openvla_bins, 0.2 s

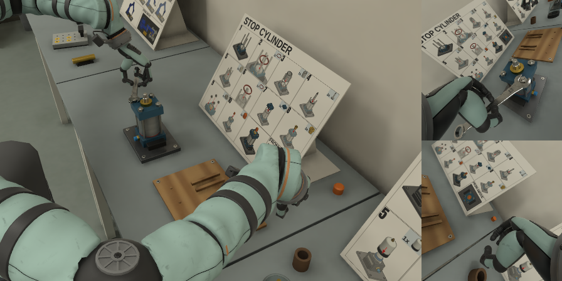R 150 130 749, 1 77 64, 67 -47 57, 6, tips 15 26 91, 15 53 92, 6 36 62. L -201 -145 1063, -16 90 41, -98 -11 -15, 3, tips 14 -27 90, 15 -48 92, 5 -37 52. Camera 687, 0 -77 -64

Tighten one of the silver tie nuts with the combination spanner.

128 128 128 128 128 128 20 128 128 128 128 128 128 128 128 128 130 128 128 128 135 134 1 128 128 129 128 128 128 128 128 128
